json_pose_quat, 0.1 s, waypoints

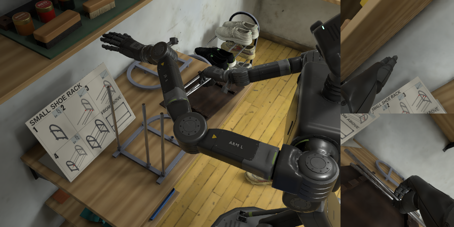R 442 -465 65, 43 -17 -88, 86 -23 46, 5, tips 15 36 124, 21 56 125, 4 55 125, -12 53 122, -27 52 109. L 686 -151 388, 54 -15 -83, -80 24 -56, 30, tips 55 -104 75, 27 -144 96, 5 -154 102, -18 -145 98, -39 -120 89. Base. Camera 195 765 1170, 22 -65 -73, -95 -32 0
{"right": {"position": [0.442, -0.465, 0.065], "rotation": [0.205, 0.773, 0.588, 0.125], "gripper": 0.005, "thumb": [0.015, 0.036, 0.124], "index": [0.021, 0.056, 0.125], "middle": [0.004, 0.055, 0.125], "ring": [-0.012, 0.053, 0.122], "little": [-0.027, 0.052, 0.109]}, "left": {"position": [0.686, -0.151, 0.388], "rotation": [0.179, -0.573, 0.766, -0.230], "gripper": 0.030, "thumb": [0.055, -0.104, 0.075], "index": [0.027, -0.144, 0.096], "middle": [0.005, -0.154, 0.102], "ring": [-0.018, -0.145, 0.098], "little": [-0.039, -0.120, 0.089]}, "base": [0.000, 0.000, 0.000]}

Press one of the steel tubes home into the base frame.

{"right": {"position": [0.485, -0.420, 0.116], "rotation": [0.130, 0.781, 0.577, 0.202], "gripper": 0.000, "thumb": [0.016, 0.053, 0.119], "index": [0.020, 0.048, 0.122], "middle": [0.004, 0.053, 0.124], "ring": [-0.012, 0.052, 0.122], "little": [-0.028, 0.052, 0.109]}, "left": {"rotation": [0.179, -0.572, 0.765, -0.234], "gripper": 0.029, "middle": [0.004, -0.154, 0.102], "little": [-0.040, -0.123, 0.086]}, "base": [0.000, -0.001, 0.000]}
